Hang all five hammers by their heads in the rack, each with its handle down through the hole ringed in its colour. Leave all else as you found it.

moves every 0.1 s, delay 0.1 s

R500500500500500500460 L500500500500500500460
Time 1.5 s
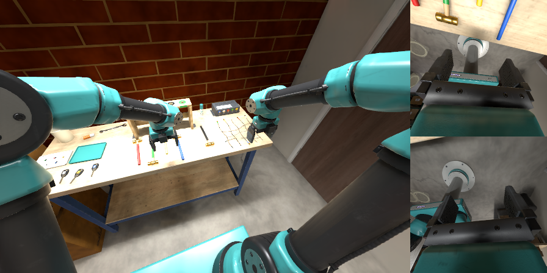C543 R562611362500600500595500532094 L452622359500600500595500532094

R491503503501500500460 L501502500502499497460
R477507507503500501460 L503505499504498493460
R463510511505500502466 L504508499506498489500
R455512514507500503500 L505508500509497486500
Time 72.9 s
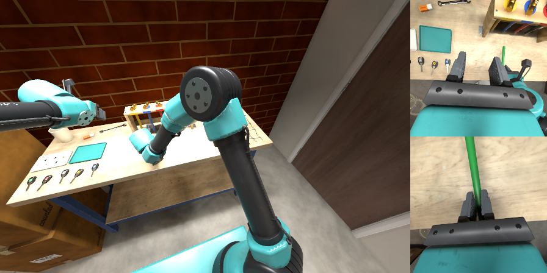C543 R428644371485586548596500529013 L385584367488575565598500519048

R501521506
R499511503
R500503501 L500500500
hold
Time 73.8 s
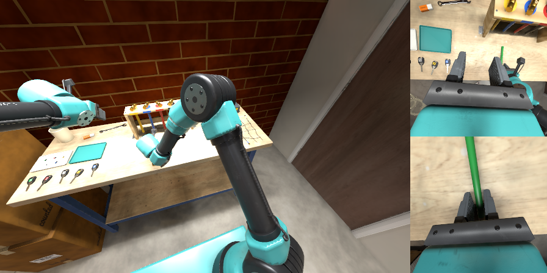C543 R430653374485586548596500529026 L385584367488575564598500519048

R500499499
R501490497
R502481495
R502477494
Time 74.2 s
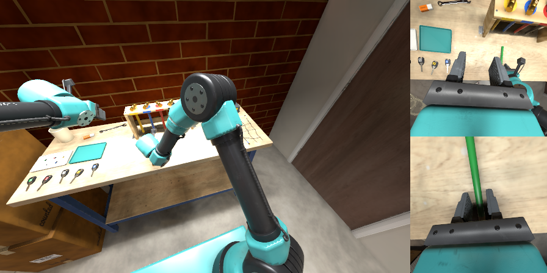C543 R430652373485586548596500529030 L385584367488575564598500519048

R502479494
R501487496
R501496498
hold
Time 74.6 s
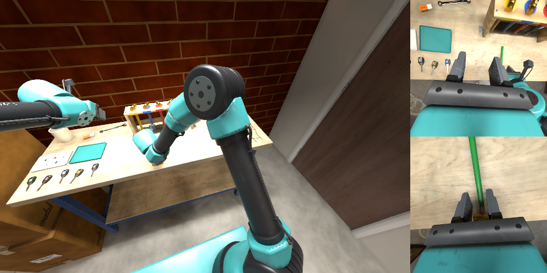C543 R431644371485586548596501529030 L385584367488575564598500519048

hold
R505490497500500500518 L509511501499500500500
R511480494 L519523501498499500500
R522474498501500500500 L528532502497498499500
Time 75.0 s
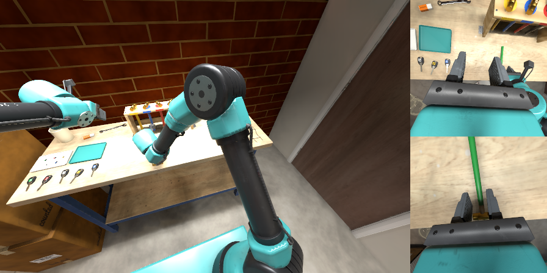C543 R431643371485586548596500529030 L385585367488575564598500519048

R532473504501499500500 L531537502496498499500
R540474509501499500500 L535540503496498499500
R542477512502499500500 L534540503497498499500
R543478514502499501500 L534540503497498499500
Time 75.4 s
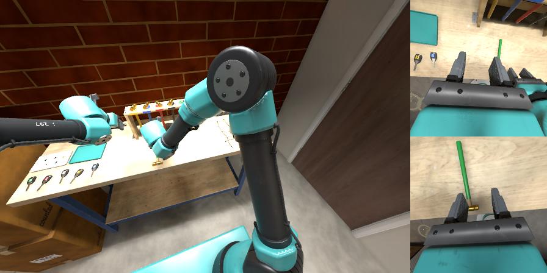C543 R444631371485586549595500530048 L399601368487579559598500522048

R544477515502500501500 L534541502496498499500
R544478514502500500500 L535541503496498498500
R544478514502499500500 L534540503496498498500
R543478514502499501500 L534539503496498499500
